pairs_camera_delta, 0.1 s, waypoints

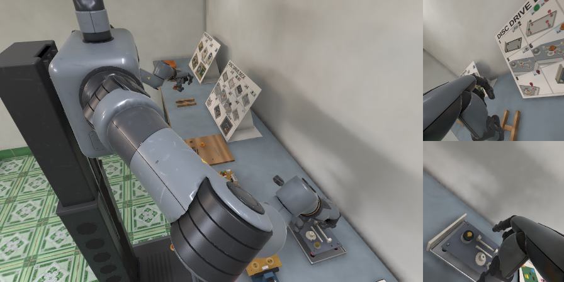R 308 246 715, 6 79 61, 95 -22 20, 71, tips 17 -13 122, 29 106 124, 6 44 75, -13 40 66. L -147 -306 1359, 11 56 82, -53 73 -43, 20, tips 17 -21 108, 26 -71 109, 6 -44 74, -13 -40 66. Base. Camera 714, 0 -80 -60

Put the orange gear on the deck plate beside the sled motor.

R: position x=-20 y=-26 z=+18 rotation rx=+0.3 ry=+0.5 rz=-0.2 grip=-22 thumb thumb_x=+0 thumb_y=+17 thumb_z=+0 index index_x=-2 index_y=-15 index_z=+1 middle middle_x=+0 middle_y=+0 middle_z=+0 ring ring_x=+0 ring_y=+0 ring_z=+0 | L: position x=+0 y=+0 z=+0 rotation rx=-0.6 ry=+0.6 rz=+0.2 grip=+1 thumb thumb_x=+0 thumb_y=+0 thumb_z=+0 middle middle_x=+0 middle_y=+0 middle_z=+0 ring ring_x=+0 ring_y=+0 ring_z=+0 | base forward=+0 left=+0 turn_left=+0.0
